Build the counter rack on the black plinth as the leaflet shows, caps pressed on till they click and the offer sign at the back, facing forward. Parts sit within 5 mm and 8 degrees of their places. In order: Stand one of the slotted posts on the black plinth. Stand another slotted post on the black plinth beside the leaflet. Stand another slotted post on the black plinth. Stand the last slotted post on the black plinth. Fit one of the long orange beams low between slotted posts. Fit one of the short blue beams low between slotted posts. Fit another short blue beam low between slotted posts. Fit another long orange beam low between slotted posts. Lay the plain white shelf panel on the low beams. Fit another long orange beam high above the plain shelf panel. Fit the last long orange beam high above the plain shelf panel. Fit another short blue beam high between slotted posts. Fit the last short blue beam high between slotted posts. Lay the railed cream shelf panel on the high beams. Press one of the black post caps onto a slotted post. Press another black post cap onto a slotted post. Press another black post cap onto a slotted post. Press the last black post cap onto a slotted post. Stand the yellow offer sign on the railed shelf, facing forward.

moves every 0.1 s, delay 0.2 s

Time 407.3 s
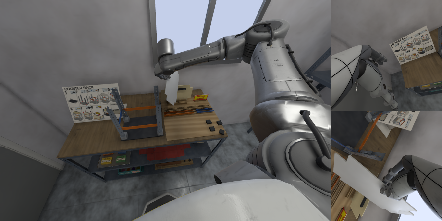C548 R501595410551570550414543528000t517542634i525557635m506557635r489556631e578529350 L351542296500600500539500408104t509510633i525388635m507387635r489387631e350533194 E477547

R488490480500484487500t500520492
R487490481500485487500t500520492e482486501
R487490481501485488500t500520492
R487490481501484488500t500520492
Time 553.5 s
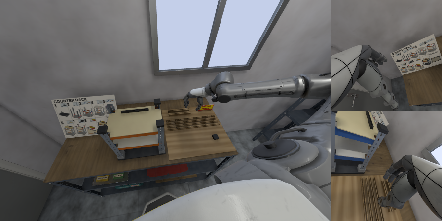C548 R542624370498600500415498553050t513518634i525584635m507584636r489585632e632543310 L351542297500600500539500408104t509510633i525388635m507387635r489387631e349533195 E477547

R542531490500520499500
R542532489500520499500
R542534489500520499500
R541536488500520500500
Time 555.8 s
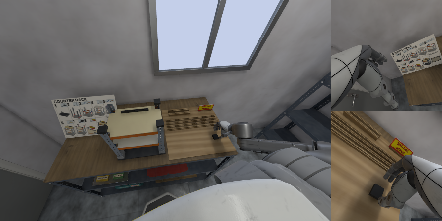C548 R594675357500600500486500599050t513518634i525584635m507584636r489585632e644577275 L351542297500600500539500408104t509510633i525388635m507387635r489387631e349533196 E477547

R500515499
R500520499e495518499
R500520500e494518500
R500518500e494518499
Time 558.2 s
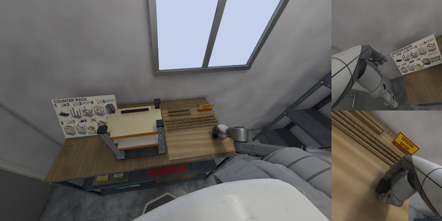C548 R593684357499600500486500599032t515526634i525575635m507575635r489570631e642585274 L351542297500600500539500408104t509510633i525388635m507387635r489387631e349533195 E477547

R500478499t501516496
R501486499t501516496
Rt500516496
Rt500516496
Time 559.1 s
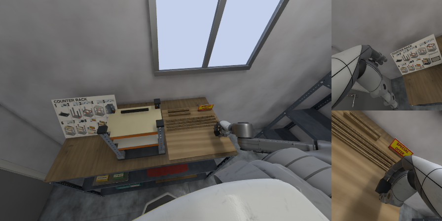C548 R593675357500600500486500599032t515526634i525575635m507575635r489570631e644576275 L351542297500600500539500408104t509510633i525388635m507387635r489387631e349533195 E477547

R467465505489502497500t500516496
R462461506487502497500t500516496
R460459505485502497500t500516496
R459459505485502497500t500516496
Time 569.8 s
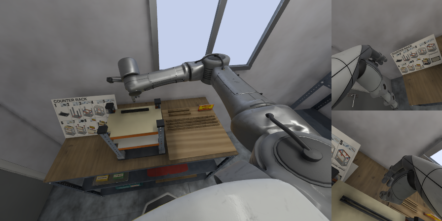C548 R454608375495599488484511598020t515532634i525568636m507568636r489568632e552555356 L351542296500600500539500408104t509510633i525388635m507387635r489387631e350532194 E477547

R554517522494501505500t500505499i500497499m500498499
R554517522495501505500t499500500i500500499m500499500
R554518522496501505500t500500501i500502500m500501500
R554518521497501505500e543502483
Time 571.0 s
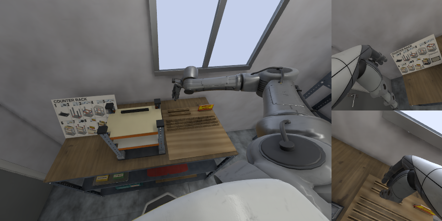C548 R515630401482596480486518597017t516534635i525567636m507568635r489568632e605560339 L351542296500600500539500408104t509510633i525388635m507387635r489387631e350532194 E477547

R552519517506500495500e514502489 Le498504505
R552520516506500495500e512504489
R552521515506500495500e510505491
R551520516505500495500
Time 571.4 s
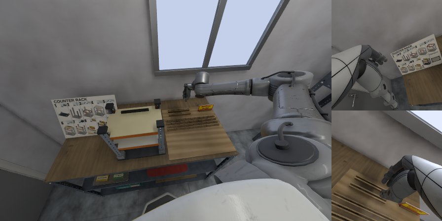C548 R539640410488599489487509599017t516534635i525567636m507568635r489568632e612560333 L351542296500600500539500408104t509510633i525388635m507387635r489387631e350533194 E477547

R551521515505499495500
R551520515504499495500
R552521514504500495500
R550521514503500496500
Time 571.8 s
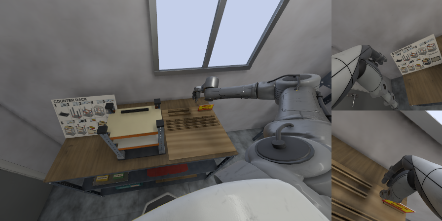C548 R558647417494600495487504599017t516534635i525567636m507568635r489568632e616561329 L351542296500600500539500408104t509510633i525388635m507387635r489387631e350533195 E477547

R548521513502500498500
R542518511
R533516508
R520510504
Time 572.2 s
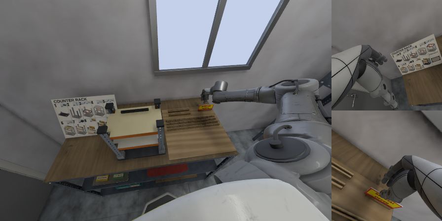C548 R579656423500600499486501599017t516534635i525567636m507568635r489568632e617565328 L351542296500600500539500408104t509510633i525388635m507387635r489387631e349533195 E477547

R509503501
hold
hold
hold
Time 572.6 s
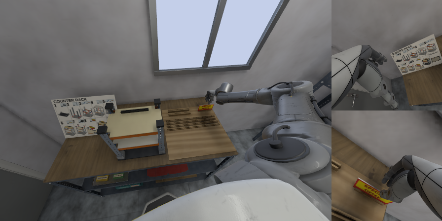C548 R591663427500600500486500599017t516534635i525567636m507568635r489568632e616567328 L351542296500600500539500408104t509510633i525388635m507387635r489387631e349533194 E477547

hold
hold
R498500498
hold
hold
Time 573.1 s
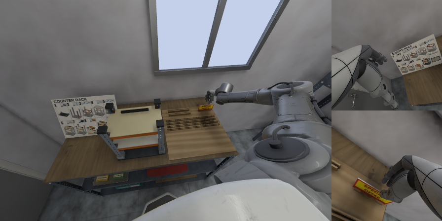C548 R591662427500600500486500599017t516534635i525567636m507568635r489568632e616567328 L351542296500600500539500408104t509510633i525388635m507387635r489387631e349533194 E477547

hold
R499507499
R499515499e492511505
R498520498e491515504
R499520499e491516503
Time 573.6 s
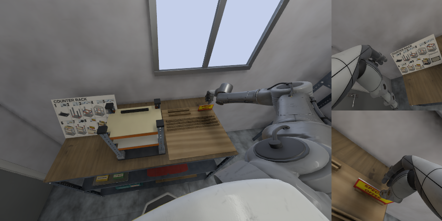C548 R590663427500600500486500599017t516534635i525567636m507568635r489568632e616568328 L351542296500600500539500408104t509510633i525388635m507387635r489387631e349533195 E477547

R500518498501500501500
R500514498
R501507498
hold
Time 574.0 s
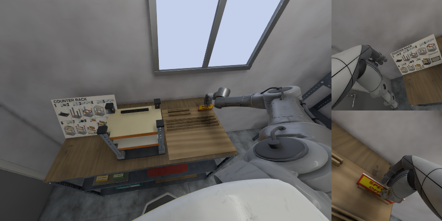C548 R590671426500600500486500599017t516534635i525567636m507568635r489568632e613574329 L351542296500600500539500408104t509510633i525388635m507387635r489387631e349533194 E477547

hold
Rt501503500i500498500m500499501r500497500
Rt501507500i500494500m500495500r500494500
Rr500494500
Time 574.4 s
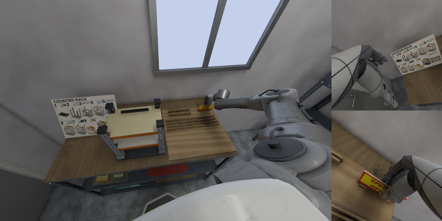C548 R590674426499600501486499599017t516534635i525567636m507568635r489568632e613576329 L351542296500600500539500408104t509510633i525388635m507387635r489387631e349533195 E477547

Rt501506500i500494500m500494500r500494500
Rt501506500i500494500m500495500r500494500
Ri500494500m500495500r500494500
Rt500501499i500498499m500494499r500498499
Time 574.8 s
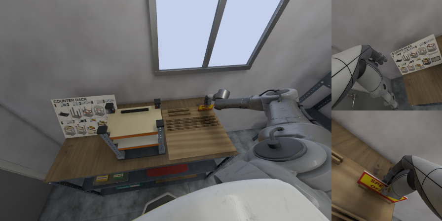C548 R590674426499600501486499599004t517541635i525561636m507562635r489561632e613576329 L351542296500600500539500408104t509510633i525388635m507387635r489387631e349533195 E477547

R500498499t501508497i499496498m500499499r500497499
R500495499t502515494i499494497m500499498
R500488499t502520493i498491497m499498498r500498499
R500480499t502519494r500496498
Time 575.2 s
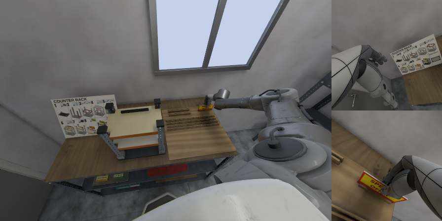C548 R590674426499600501486499599000t517542635i525558635m507558635r489557632e613576329 L351542296500600500539500408104t509510633i525388635m507387635r489387631e349533195 E477547

R499472499t502518494m500496499
R500470498t502517494i498489496r500497499
R499479498t501516493r500498499
Rt501516493
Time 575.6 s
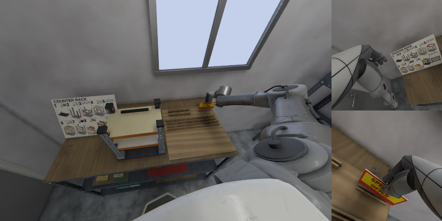C548 R590665427499600501486499599000t517544635i525559636m506558635r489557631e615571328 L351542296500600500539500408104t509510633i525388635m507387635r489387631e349533194 E477547

Rt501517493
Rt501517494
R499498499t501517494
R491491498499500501500t501517494
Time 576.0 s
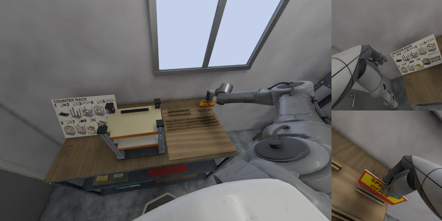C548 R590662427499600501486499599000t517544634i525558636m507558635r489557631e617567328 L351542296500600500539500408104t509510633i525388635m507387635r489387631e349533195 E477547

R481484497498499503500t501517494
R468479495497499504500t501517494
R458478494497499505500t501517494
R451477492496498506500t501517494e492488510
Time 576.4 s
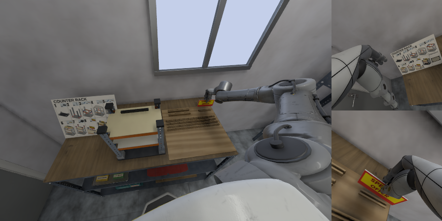C548 R584658426497600499485501599000t517543635i525558636m507558635r489557631e616565328 L351542296500600500539500408104t509510633i525388635m507387635r489387631e349533195 E477547

R449477492495498507500t501517494e490488511
R449478490495498508500t501517494e489490512
R448478489495498508500t501517494
R449478488495498507500t501517494
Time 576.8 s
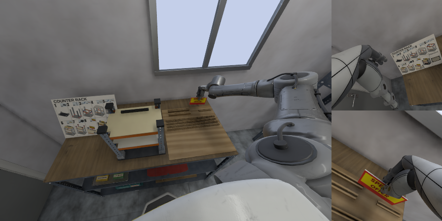C548 R564649423488599493483505598000t517544635i525558636m507558635r489557631e615560331 L351542296500600500539500408104t509510633i525388635m507387635r489387631e350533195 E477547

R448478487494498507500t501517493
R448478487494498506500t501517493
R449478486494497506500t501517494
R450478485495497505500t501517494r500499500e484494512
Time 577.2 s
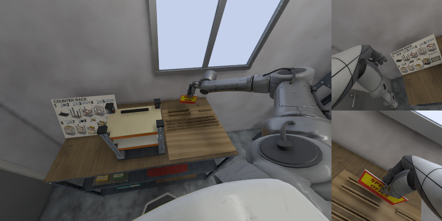C548 R543641418479597485480510597000t517544635i525558636m507558635r489557631e611557334 L351542296500600500539500408104t509510633i525388635m507387635r489387631e350533195 E477547

R450477484496497504500t501517494
R450476482496497502500t501517494r500498499
R451477481497497500500t501517493
R451476479499497498500t501517493
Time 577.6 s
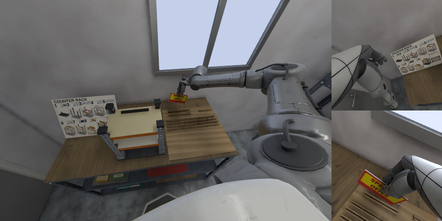C548 R522633412474594478476515596000t517544635i525558636m507558635r488557632e605556339 L351542296500600500539500408104t509510633i525388635m507387635r489387631e350533194 E477547

R451476478501497497500t501517493
R452475476503498496500t501517494e474494515
R452475475504499495500t501517494
R454474473505500495500t501517494
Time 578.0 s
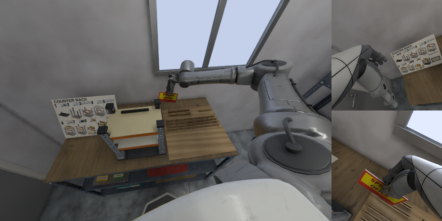C548 R502623403477595477472517595000t517544634i525558636m507558635r488557631e598555344 L351542296500600500539500408104t509510633i525388635m507387635r489387631e350533194 E477547

R455474471506500495500t501517494
R457474469506501495500t501517494
R457474468506501495500t501517493e460492514
R460473466507501495500t501517493e459489513
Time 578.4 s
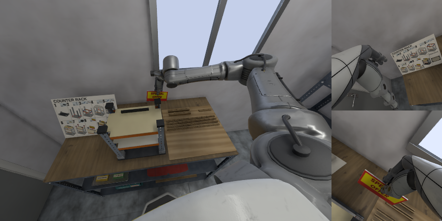C548 R483612393485598485473511596000t517544635i525558636m507558635r488557631e586551349 L351542296500600500539500408104t509510633i525388635m507387635r489387631e350533195 E477547

R461473464507501495500t501517494i498489495e456487511
R464473462506501495500t501517494e454487509
R467473461506502495500t501517494e453486507
R472473460506502496500t501517494i497490496e455483504
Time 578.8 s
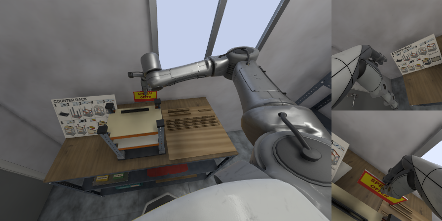C548 R469603381490599493476504597000t517543634i525558636m507558635r488557631e570547354 L351542296500600500539500408104t509510633i525388635m507387635r489387631e350533194 E477547

R477477460505501496500t501517494
R485483467503500497500t501517494
R492492475t501517494
R498506487t500517494r500499500
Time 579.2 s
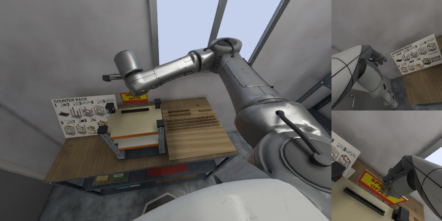C548 R456592364497600503478497598000t517544635i524558636m507558635r488557631e553541356 L351542296500600500539500408104t509510633i525388635m507387635r489387631e350533195 E477547

R501515495t500517494
R502513500t500517494
R502505500t500517494r500498499
Rt500517494
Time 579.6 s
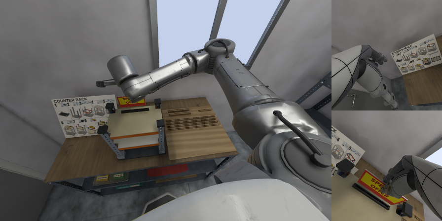C548 R454595359497600503478496598000t517544635i524558636m507558635r488557632e548542356 L351542296500600500539500408104t509510633i525388635m507387635r489387631e350533195 E477547

Rt500517494
Rt500517494
Rt500517494
Rt500517494
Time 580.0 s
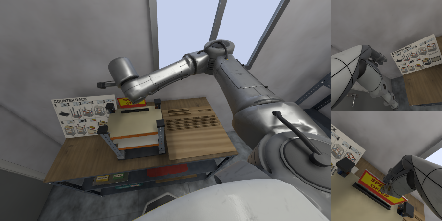C548 R454595359498600503478497598000t517544635i524558636m507558635r488557631e548543356 L351542296500600500539500408104t509510633i525388635m507387635r489387631e350533195 E477547

R503499501t500517493
R504499500t500517493
Rt500516494
R502499499t500516494
Rt499516494
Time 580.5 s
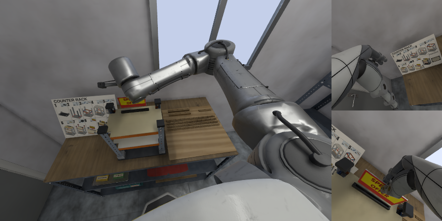C548 R454595359498600503478497598000t517544635i524558636m507558635r488557631e549543356 L351542296500600500539500408104t509510633i525388635m507387635r489387631e350533194 E477547

R501501499t499516494
R501505499501500500500t499516494
R501509499t499516494
R501511499501500499500t499516494
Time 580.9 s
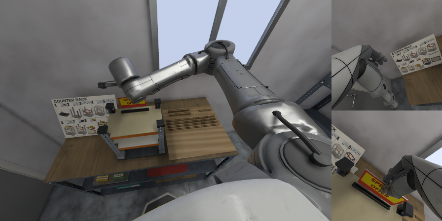C548 R454596359498600503478497598000t517544635i524558636m507558635r488557631e549543356 L351542296500600500539500408104t509510633i525388635m507387635r489387631e350533195 E477547

R501512498t499516494
R502512499t499516494
R502512499t499516494e499507501
R502511499t499516494e499505501
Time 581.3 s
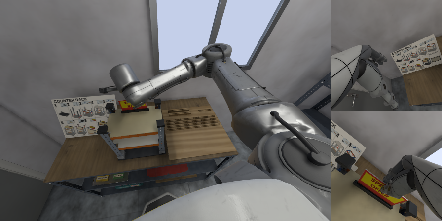C548 R454600359499600504478496597000t517544635i524558636m507558635r488557631e547546356 L351542296500600500539500408104t509510633i525388635m507387635r489387631e350533195 E477547

R502509499t499516494
R502505499t499516494m499497498
Rt499516494
Rt499516494
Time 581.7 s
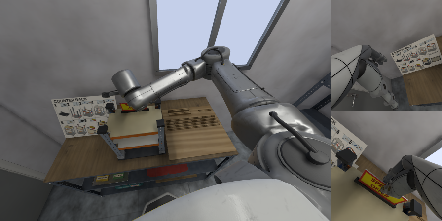C548 R454605359499600504478496597000t517544635i524558636m507558635r488557631e547548356 L351542296500600500539500408104t509510633i525388635m507387635r489387631e350533195 E477547

Rt498516494
Rt499511496i499493497m500498499r500499500
Rt500503500i500498500m500499500r500499500
Rt500499500i500501500m500501500r500501500
hold
Rt500500499i500501499m500501499r500502500
Rt500499500i500501500m500501500
Rt499497500i500504500m500504500r500504500
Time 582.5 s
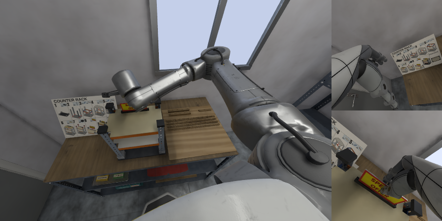C548 R454605359499600504478496597001t517542635i524560636m506559635r488558632e547548357 L351542296500600500539500408104t509510633i525388635m507387635r489387631e350533195 E477547

Rt499492500i500507500m500507501r500508500
Rm500507500r500508500
hold
hold
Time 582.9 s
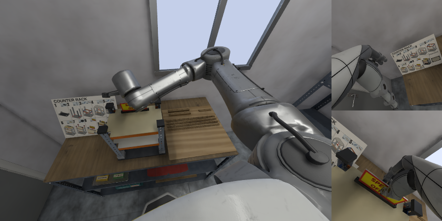C548 R454605359499600504478496597006t517540635i524562636m506562635r488561632e547548356 L351542296500600500539500408104t509510633i525388635m507387635r489387631e350533195 E477547

hold
R501497500
R501489500
R502480499
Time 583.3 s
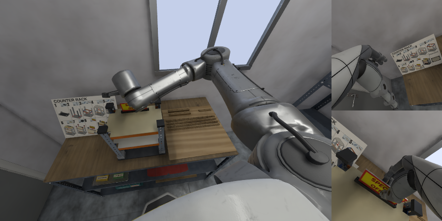C548 R454605359499600504478496597017t516534635i525567636m506568635r488568632e547548356 L351542296500600500539500408104t509510633i525388635m507387635r489387631e350533195 E477547

R502473499
R502472499
R502482499
R501493499
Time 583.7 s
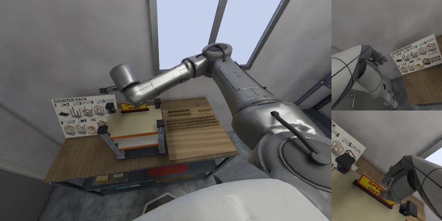C548 R454598359498600504478496597017t516534635i525567636m506568635r488568632e548545356 L351542296500600500539500408104t509510633i525388635m507387635r489387631e350533195 E477547

hold
hold
R502490499500501500500
R502480499500502500500t500499500i500501500m500501501r500501500e498485499
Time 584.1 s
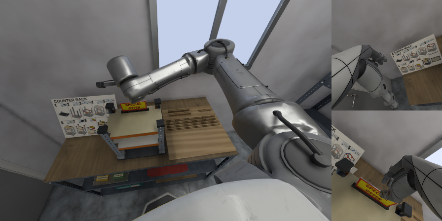C548 R454594359499600504478496597017t516534635i525567636m506568635r488568632e548542356 L351542296500600500539500408104t509510633i525388635m507387635r489387631e350533195 E477547

R502468499500505500500t499495500i500504500m500504501r500505500
R502462500500506500500t499492500i500508500m500508501r500508500
R501460500500504500500t498490500i500510500m500510500r500510500
R501461500t498490500i500511500m500511500r500511500
